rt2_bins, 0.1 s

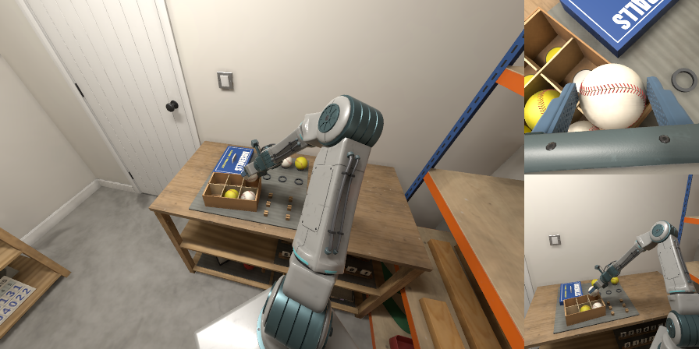R 631 -161 155, 65 11 -75, 16 -99 0, 71. Base. Head -28 42. Camera -2 111 757, 66 -34 -67, -47 -89 0

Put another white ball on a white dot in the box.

0 128 128 121 128 128 128 104 128 128 128 128 128
